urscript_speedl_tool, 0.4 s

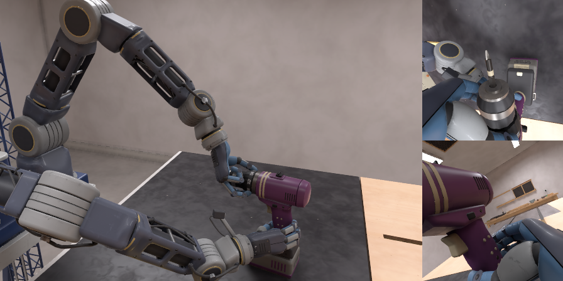R 176 479 715, 53 11 84, 83 -28 -49, 39, tips 13 14 104, 17 65 105, 3 64 105, -11 63 102. L 94 384 758, 89 45 3, 34 -71 61, 45, tips 12 -10 104, 20 -67 105, 4 -68 105, -9 -36 47. Camera 600, 0 35 94, 100 -1 0

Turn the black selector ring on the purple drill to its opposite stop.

speedl(in_tool([0.000, 0.000, 0.000, 0.00, 0.00, 0.00]), a=5) # right
rq_move(180) # right
set_thumb([-0.004, -0.001, -0.002]) # right
set_index([0.000, 0.000, 0.000]) # right
set_middle([0.001, 0.003, 0.002]) # right
set_ring([0.000, 0.000, 0.000]) # right
speedl(in_tool([-0.002, 0.001, -0.001, -0.07, 0.00, 0.07]), a=5) # left
rq_move(160) # left
set_thumb([-0.002, 0.010, 0.005]) # left
set_index([0.001, -0.005, 0.001]) # left
set_middle([0.001, -0.005, 0.003]) # left
set_ring([0.000, 0.000, 0.000]) # left
